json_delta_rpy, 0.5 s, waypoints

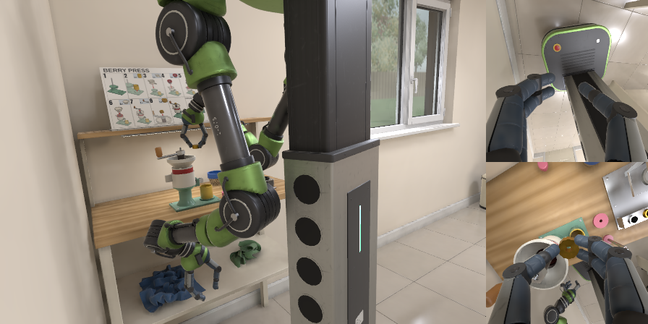R 550 -84 1130, 18 -10 -98, -57 -82 -2, 21, tips 0 -19 145, 12 19 147, -12 20 146. L 226 152 719, -20 -16 -97, -20 -96 20, 34, tips 0 26 145, 12 -25 146, -12 -25 146. Base. Camera -421 602 1255, 70 -69 -18, -71 -70 -7

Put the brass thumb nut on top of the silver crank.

{"right": {"position": {"x": -3.2, "y": 79.8, "z": 23.8}, "rotation": {"roll": 0.0, "pitch": 2.5, "yaw": 8.6}, "grip": 0.05, "thumb": {"thumb_x": 0.0, "thumb_y": 6.1, "thumb_z": -1.9}, "index": {"index_x": 0.0, "index_y": -5.4, "index_z": -1.4}, "middle": {"middle_x": 0.0, "middle_y": -4.3, "middle_z": -1.4}}, "left": {"position": {"x": -0.6, "y": 0.5, "z": 0.0}, "thumb": {"thumb_x": 0.0, "thumb_y": 0.1, "thumb_z": 0.0}, "index": {"index_x": 0.0, "index_y": -0.1, "index_z": -0.1}, "middle": {"middle_x": 0.0, "middle_y": 0.3, "middle_z": -0.1}}, "base": {"forward": 0.0, "left": 0.2, "turn_left": 0.0}}
